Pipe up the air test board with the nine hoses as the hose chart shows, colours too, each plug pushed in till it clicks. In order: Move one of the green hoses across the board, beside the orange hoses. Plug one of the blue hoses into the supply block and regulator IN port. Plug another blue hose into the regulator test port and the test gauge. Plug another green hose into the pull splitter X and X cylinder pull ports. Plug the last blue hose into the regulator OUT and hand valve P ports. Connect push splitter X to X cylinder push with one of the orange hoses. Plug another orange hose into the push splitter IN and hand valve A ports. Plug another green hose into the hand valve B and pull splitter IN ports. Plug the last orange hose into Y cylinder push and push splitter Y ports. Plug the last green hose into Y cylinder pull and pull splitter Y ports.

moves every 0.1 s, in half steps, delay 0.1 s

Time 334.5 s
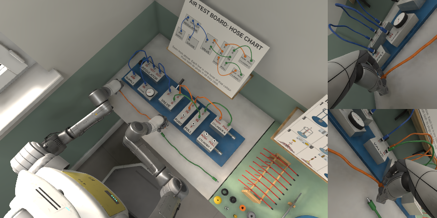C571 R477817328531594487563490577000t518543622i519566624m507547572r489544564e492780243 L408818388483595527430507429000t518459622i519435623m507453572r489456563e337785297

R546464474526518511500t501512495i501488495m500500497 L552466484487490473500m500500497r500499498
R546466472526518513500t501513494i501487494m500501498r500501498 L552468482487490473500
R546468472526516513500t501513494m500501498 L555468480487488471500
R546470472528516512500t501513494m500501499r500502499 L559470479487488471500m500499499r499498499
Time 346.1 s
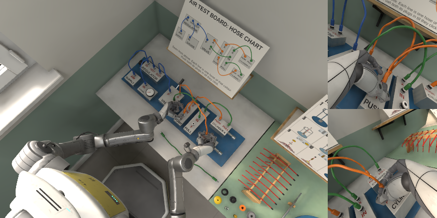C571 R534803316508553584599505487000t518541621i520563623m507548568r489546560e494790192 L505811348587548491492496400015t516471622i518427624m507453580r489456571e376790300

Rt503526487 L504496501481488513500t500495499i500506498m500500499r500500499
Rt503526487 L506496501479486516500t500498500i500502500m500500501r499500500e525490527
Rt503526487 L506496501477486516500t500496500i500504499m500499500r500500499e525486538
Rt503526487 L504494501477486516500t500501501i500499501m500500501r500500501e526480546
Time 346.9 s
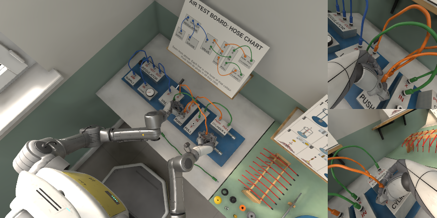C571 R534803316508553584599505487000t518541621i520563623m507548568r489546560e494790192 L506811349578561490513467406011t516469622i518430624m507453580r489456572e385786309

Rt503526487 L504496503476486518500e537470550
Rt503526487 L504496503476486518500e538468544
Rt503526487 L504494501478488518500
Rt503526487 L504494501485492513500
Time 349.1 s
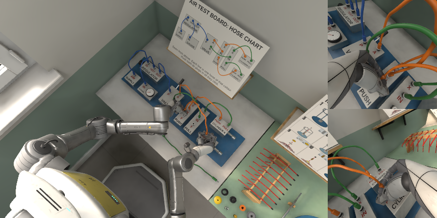C571 R534803316508553584599505487000t518541621i520563623m507548568r489546560e494790192 L507810349569570485531452418000t518461622i519437623m507453574r489456566e395779319

Rt503526488 Lt501488495m500500497r500499497
Rt503526488 Lt501487495m500500497r500499497
Rt503526487 L500498500500500498500t501487495m500499497r500499498
Rt503526487 L498492498509504494500t501488495r500499498
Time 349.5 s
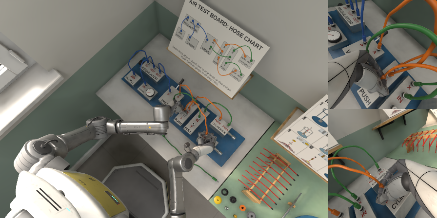C571 R534803316508553584599505487000t518541621i520563623m507548568r489546560e494790192 L507810349569570485531452418000t518461622i519437623m507453570r489455562e395779319

Rt503526487 L495484493518506489500t501488495m500499499r500498499e475506503
Rt503526487 L494484491525508487500t500488495m500499499
Rt503526487 L494490491525510487500t500488495
Rt503526487 L494498491525510487500t500488496
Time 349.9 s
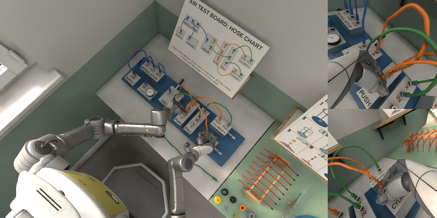C571 R534803316508553584599505487000t518541621i520563623m507548568r489546560e494790192 L507808349573567490525459412000t518461621i519437623m507452568r489453560e391780319

Rt503526487 L494498491525510485500t500488496
Rt503526487 L494500489525510485500t500487495
Rt503526487 L494500489525510485500t500487495e467510492
Rt503526487 L494504491525510485500t500487495e469508492
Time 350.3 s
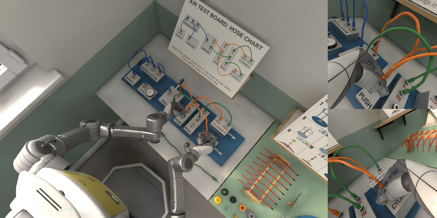C571 R534803316508553584599505487000t518541621i520563623m507548568r489546560e494790192 L507807347579562496515474405000t518461622i519437623m507451567r489453560e384783316

Rt503526487 L493504493523510484500t500488495e472508488
Rt503526487 L494502491523510484500t500488495e472510486
Rt503526487 L494500491523508484500t500487495e476508487
Rt503526487 L495500493516506489500t500487495e485506491
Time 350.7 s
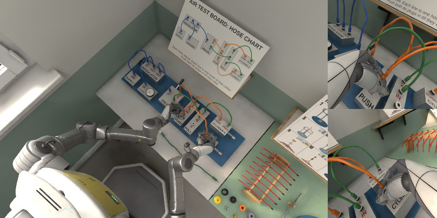C571 R534803316508553584599505487000t518541621i520563623m507548568r489546560e494790192 L506807346584554500507490401000t518461622i519437623m507451567r489453560e378784314

Rt503526487 Lt500488495
Rt503526487 Lt500488495
Rt503526487 Lt500488495
Rt503526487 L498500500t500487496
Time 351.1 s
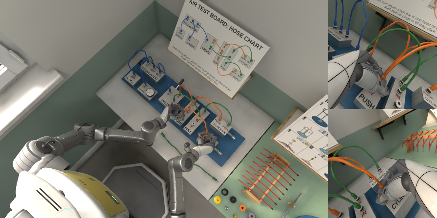C571 R534803316508553584599505487000t518541621i520563623m507548568r489546560e494790192 L505807345587550502504497400000t518461621i519437623m507451567r489453560e376785313

Rt503526487 L498502500499500496500t500487496
Rt503526487 L498504500497500493500t500487495
Rt503526487 L500506500t500488495
Rt503526487 L500506500t500488495
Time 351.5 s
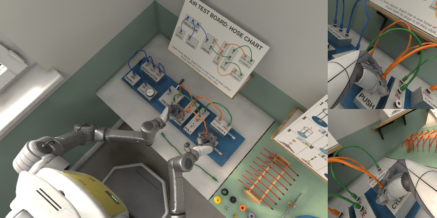C571 R534803316508553584599505487000t518541621i520563623m507548568r489546560e494790192 L505808345588548501503496400000t518461622i519437623m507451567r489453560e376786312

Rt503526487 L498506500500500498500t500488495
Rt503526487 L498506500t500488495
Rt503526487 L498508500t500488495
Rt503526487 L498510500t500488495
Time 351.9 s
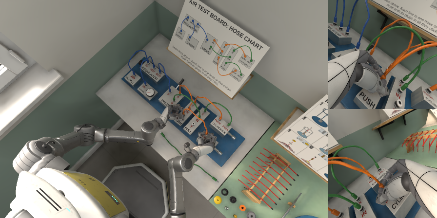C571 R534803316508553584599505487000t518541621i520563623m507548568r489546560e494790192 L506810345588547501503496400000t518461622i519437623m507451567r489453560e376786311

Rt503526487 Lt500488495
Rt503526487 Lt500487496
Rt503526487 Lt500487496i502512495
Rt503526487 Lt500487496
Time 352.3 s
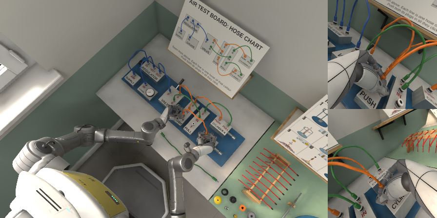C571 R534803316508553584599505487000t518541621i520563623m507548568r489546560e494790192 L506811345588547501503496400000t518461622i519438623m507451567r489453560e376786311

Rt503526487 Lt500487495
Rt503526487 Lt500488495
Rt503526487 Lt500485494i503514493
Rt503526487 L500508498t502477489i505522486m500500501r500501501
Rt503526487 L500514498t502474487i505525484r500501500e505506485
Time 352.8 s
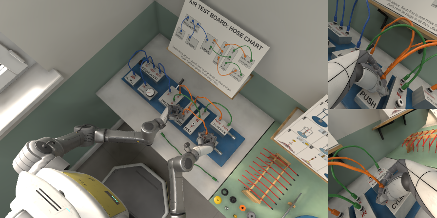C571 R534803316508553584599505487000t518541621i520563623m507548568r489546560e494790192 L506811345588547501503496400000t518461622i519437623m507451567r489453560e376786311

Rt503526487 L498520500t502473487e505510476
Rt503526487 L498522500t502473487r500500499e505510474
Rt503526487 L496520501t502473487m500500499e503508482
Rt503526487 L498516502t502473487
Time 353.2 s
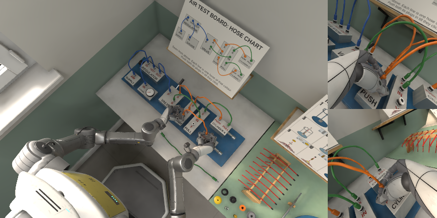C571 R534803316508553584599505487000t518541621i520563623m507548568r489546560e494790192 L506813345589546501503496400000t518460621i520438622m507451568r489454560e377788307

Rt503526487 Lt502473487
Rt503526487 Lt503473488
Rt503526487 L498510500t503473488
Rt503526487 L498504500t503473488
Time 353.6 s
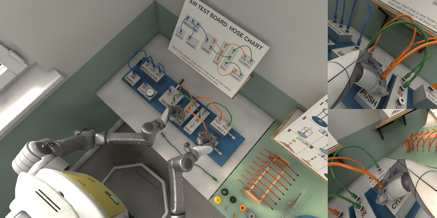C571 R534803316508553584599505487000t518541621i520563623m507548568r489546560e494790192 L506813345589546501503496400000t518460621i520438622m507451567r489454560e377788306

Rt503526487 Lt503473488
Rt503526487 L498504500t503473487
Rt503526487 Lt503473487
Rt503526487 Lt503473487
Rt502521490i503479488 Lt502478490i503520488
R498502500500502500500t501508497i501491496 L498504500t501491497i501508496
Rt500499500i499500500 L498502500t500501500i499500500
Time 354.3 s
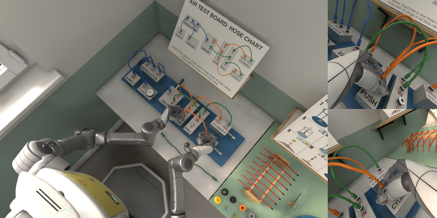C571 R534803316508553584599505487000t518541621i520563623m507548568r489546560e494790192 L506812345589547501503496400000t518460622i520438622m507451567r489454560e377788306

R500500500i499500500
R500502500498498500500t500499500i500501500 L498502500500498500500t500501500i500499500
hold
R498498498t500498500i500502500 L498496498500500500500t500502500i501498500
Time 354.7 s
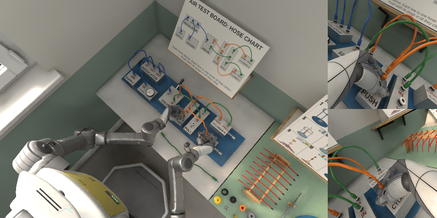C571 R534804316508554584599505487002t518538621i519565624m507548568r489546560e494790192 L505813345588547501504496400003t518463622i519437623m507451567r489454560e376788306

R496494481496498499500t499494500i500505500m500499503r500499503 L484492497503504505500t499505500i499495500m500501503r500501503
R495490464491496496500t499493501i499505500m500499506r500498506 L469486494506508511500t499506500i499494500m500501506r500501506
R495490452485492493500t499496501i499503500m500500506r500497507 L460486488511510518500t500504500m500501506r500501506
R497492451480488490500i499500500m500500507r500499506e535480458 L460488484512512521500i499499501m500500507r500501506e466484536
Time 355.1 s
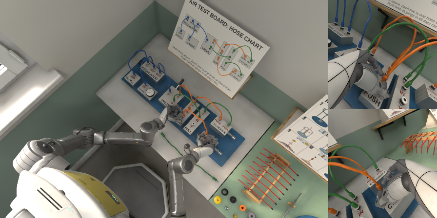C571 R534803313507556582599504488009t517533622i519570623m507547571r489545563e494790189 L503812344587550501502498400009t517467622i519432623m507452570r489455563e373788308

R501498451476486489500m500500506r500499505e544476460 L467492483513512525500m500500506r500501505e474480540
R503500456474486489500r500500503e545474466 L473494482515514527500m500500505r500501504e484480540
R504502458472484488500r500500502 L477498481515514529500e493482537
R504504460472484488500m500500501 L478500479515514529500m500500502e497482536
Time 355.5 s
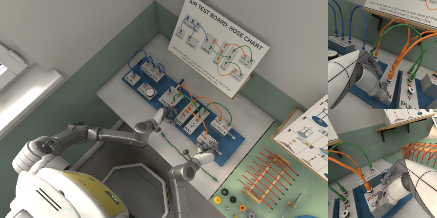C571 R534803304505567574600496496010t517532622i518570624m507547578r489543570e502785180 L496811341578562499494506400011t517469622i518430624m507453578r489456569e367784315

R505504464471484490500 L481498480515514529500
R505504464470484488500 L485498481515514529500
R506504467470484488500 L487500481515514529500
R507506465470484488500 L488500479515516529500
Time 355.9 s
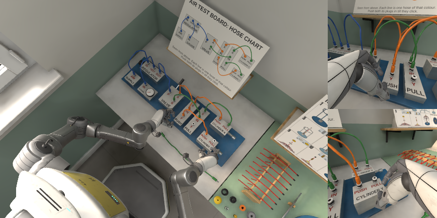C571 R535804294504582558599487511010t517532622i518570624m507547580r489544571e511780175 L491811337562579500481515403011t517469622i518430624m507453580r489456571e367781321

R509504465472484488500 L485498481515516529500e519480530
R509504465472484488500 L485496481515514529500e521480530
R510504467471484490500 L487498481515514529500
R510506467469484490500 L487500481512514531500
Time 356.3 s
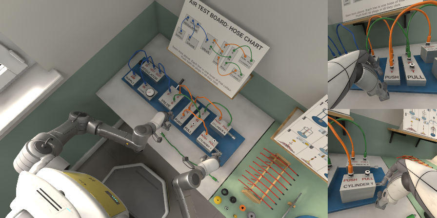C571 R537806287506590542596483523010t517532622i518570624m507547580r489544571e518774172 L488812334547588503468520407011t517469622i518430624m507453580r489456571e370778327

R510506467470484488500e539468497 L487498481512514531500
R508504467470484488500e537468497 L488498479515514529500
R509506465470484488500e533470496 L487498481515516529500
R509506465471484490500e531470498 L487500481512514531500
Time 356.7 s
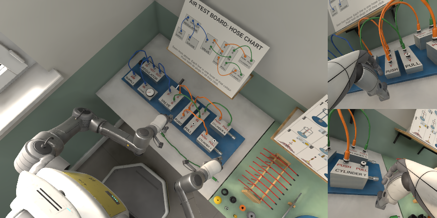C571 R540808279511597521590482539010t517532622i518570624m507547580r489544571e526768171 L484812330525596510454521414011t517469622i518430624m507453580r489456571e375775330

R508506467471484490500 L487500481512514531500
R506508467471484490500 L488500479513514529500
R505510466470484488500 L486502479513516529500
R504510468472484488500 L485502481513516529500e535486511
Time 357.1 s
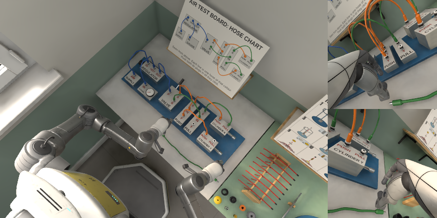C571 R542810271517599502583485553010t517532622i518570624m507547580r489544571e531762169 L481813326506598517441517421011t517469622i518430624m507453580r489456571e382773332

R504512470471484490500 L485506483512514531500e537486509
R502516470471484490500 L487508481512514531500e536488505
R501518472471484490500 L487514481511514529500
R501520476475486491500 L489516484512514525500
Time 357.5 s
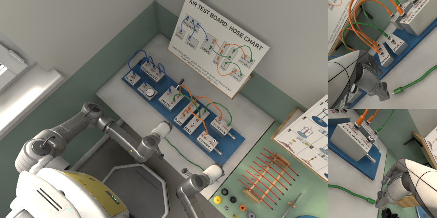C571 R544813264525596485576491565010t517532622i518570624m507547580r489544571e535759170 L478814323488596527430510430011t517469622i518430624m507453580r489456571e388771334

R500524482477488491500 L489520486510512522500
R499526485481490492500 L490522488508510520500
R500528492485490493500 L493526493505508515500
R498526498489492496500 L495528495504506511500
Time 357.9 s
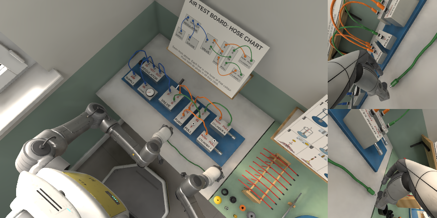C571 R545818259533590472569497573010t517532622i518570624m507547580r489544571e536758171 L475818320475590535423503437011t517469622i518430624m507453580r489456571e393770332

R498516500 L496518497503504507500
R498506500
R498500500500500500500
hold
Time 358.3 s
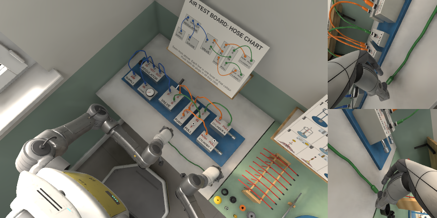C571 R545822259536588469566500575010t517532622i518570624m507547580r489544571e535759172 L475822320471588538421500439011t517469622i518430624m507453580r489456571e395771331

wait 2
R496508497e504498503 L496510499
R496520497500498500500 L496522499
R498526500500496500500 L496526501e498502500
R498524500 L498524502e500500502
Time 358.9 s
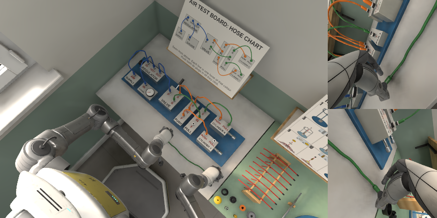C571 R545823258536588469566500575010t517532622i518570624m507547580r489544571e536759173 L475823319471588538421500439011t517469622i518430624m507453580r489456571e394771331

R496518499 L498520502
R498514500 L498514500
R498506500 L498506498
L496506497498502500500
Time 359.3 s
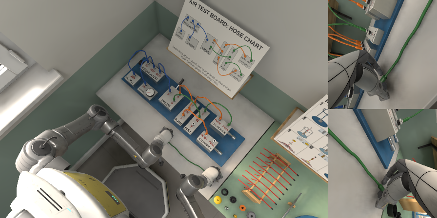C571 R545828258536588469565500576010t517532622i518569623m507547580r489544571e535760173 L475828320471588538421500439011t517469622i518431623m507453580r489456571e394772331

hold
Rt500499500 Li500500501
Rt500502500i500499501 Lt500499501i500501501
R498504500t501505500i501496501 L498506498t501496501i501504501
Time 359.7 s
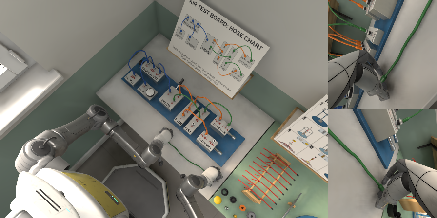C571 R545828258536588470565500576010t517532622i518569623m507547580r489544571e534760173 L475828320472588538420501440011t517469622i518430623m507453580r489456571e394772331

R496506499 L498508498
R496508499t501505500i501495500 Lt501495500i501505500
Rt501505500i501495500 L496510497t501494500i501505500
Rt501505500
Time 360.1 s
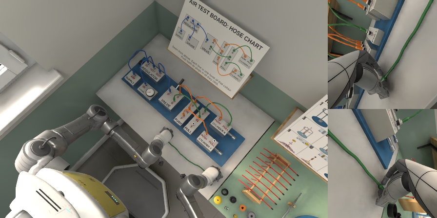C571 R545828259537588470565499576004t517537622i518567624m507547580r489544571e534760173 L475828320472588538420501440006t517465622i518432624m507453580r489456571e394772331

Rt501505500i501495500 Lt501495500i501505500
Rt500502500 Lt501495500
Rt500503499i500496499 Lt501495500i501505500
R497510495t501508497i502491496m500500497r500500497 Lt500498500
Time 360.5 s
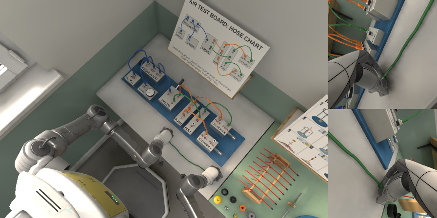C571 R545828259537588470565499576000t518540623i518566624m507547580r489544571e534760173 L475828320472588538420501440001t518460622i518433624m507453580r489456571e394772331

Rt501512495i502487494 Lt500497499i500503499
Rt501513495i502487494m500500496r500500497 Lt501492497i502508497m500500497r500500498
Rt501512496i502488495m500500497r500500497 Lt501488495i502513494r500500497
Rt501512495m500500497r500500497 Lt501487495i502514494m500500496r500500497
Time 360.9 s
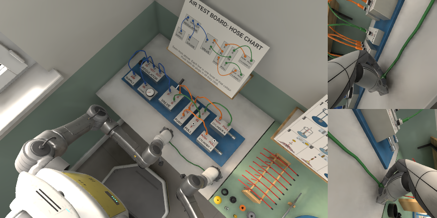C571 R545828259536588470565499576000t518541621i519565623m507547576r489544568e534760173 L475828320472588538420501440000t518458622i518434623m507453579r489456570e394772331

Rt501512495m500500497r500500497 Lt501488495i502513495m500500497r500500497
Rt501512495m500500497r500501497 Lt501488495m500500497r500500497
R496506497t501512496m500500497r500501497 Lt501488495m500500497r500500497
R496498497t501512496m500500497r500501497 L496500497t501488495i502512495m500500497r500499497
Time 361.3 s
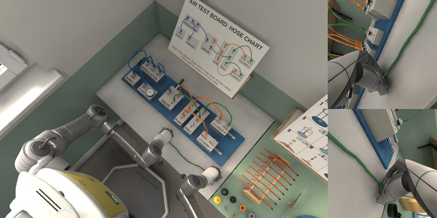C571 R545828259536588470565499576000t518541621i519565622m507547572r489544564e534760173 L475828320472588538420501440000t518458621i519434623m507453574r489456566e394772331

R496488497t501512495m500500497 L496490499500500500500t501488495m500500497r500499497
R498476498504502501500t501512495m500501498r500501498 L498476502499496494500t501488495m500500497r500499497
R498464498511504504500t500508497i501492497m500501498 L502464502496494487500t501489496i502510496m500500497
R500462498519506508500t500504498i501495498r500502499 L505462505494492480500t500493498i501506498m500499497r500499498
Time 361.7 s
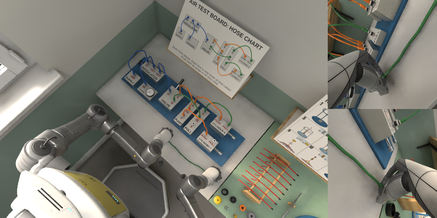C571 R545826258535589471565499576000t518542622i519565623m507548569r489545561e535760172 L475826320473589537421502438000t519455621i519438621m507453570r489455562e393772331

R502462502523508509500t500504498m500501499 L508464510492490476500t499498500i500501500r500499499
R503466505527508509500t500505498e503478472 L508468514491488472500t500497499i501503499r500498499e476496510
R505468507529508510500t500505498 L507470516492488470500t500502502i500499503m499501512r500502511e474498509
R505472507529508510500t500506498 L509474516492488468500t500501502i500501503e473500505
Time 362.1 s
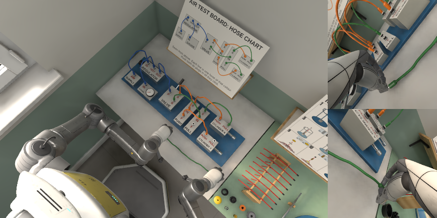C571 R545819260528595485570491571000t518541622i519565623m507549567r489547560e535756166 L478819322487595530427512432000t519453620i520440621m507452568r489454561e389771333

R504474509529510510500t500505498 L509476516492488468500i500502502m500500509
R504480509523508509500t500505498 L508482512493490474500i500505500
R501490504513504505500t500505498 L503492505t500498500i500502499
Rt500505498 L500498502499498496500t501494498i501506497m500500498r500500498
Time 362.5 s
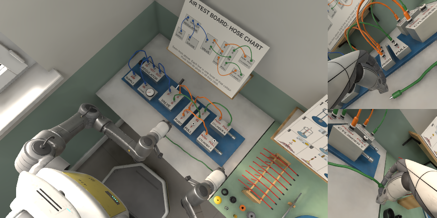C571 R546814262521598501575484565000t518541622i519565623m507549567r489547560e534753160 L480815324504597524436521426000t519455623i519441625m507453580r489456571e383772333

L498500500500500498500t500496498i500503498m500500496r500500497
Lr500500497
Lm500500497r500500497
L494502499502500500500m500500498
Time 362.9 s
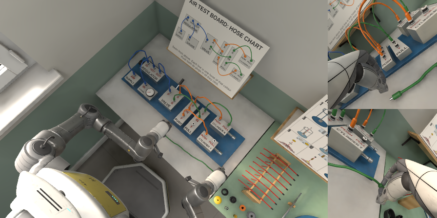C571 R546814262520598502575483564000t518541622i519565623m507549567r489547560e534753159 L481815324505597524436522426000t519454622i519441624m507453576r489456568e383772333

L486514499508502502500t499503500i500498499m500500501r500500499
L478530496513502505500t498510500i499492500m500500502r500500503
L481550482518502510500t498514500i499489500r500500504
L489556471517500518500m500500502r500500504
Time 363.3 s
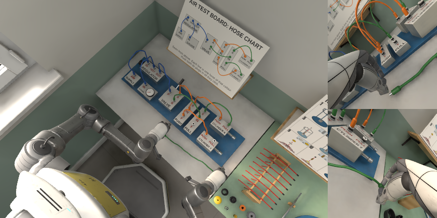C571 R546814262521598502575483564000t518541622i519565623m507549567r489547560e534753159 L478818324503596529435524428000t518457622i519439623m507453576r489456568e381773332

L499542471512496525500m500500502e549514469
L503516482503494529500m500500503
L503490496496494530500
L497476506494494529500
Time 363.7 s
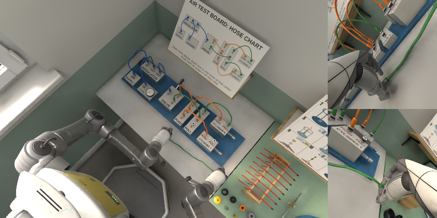C571 R547814262520598502575483564000t518541622i519565623m507549567r489547560e534753159 L477826320485592536433518428011t517468622i518430624m507453579r489456571e389776326

L495472507493494525500
L497480506494496519500
L500492498497496516500
L501500494500498512500
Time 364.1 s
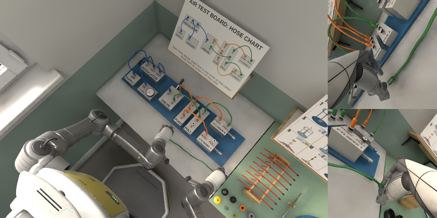C571 R546814262521598502575483564000t518541622i519565623m507549567r489547560e534753159 L476821321469590532434503425011t517468622i518430624m507453580r489456571e395775326

L501502496
L500500498500500502500
L498498500
hold
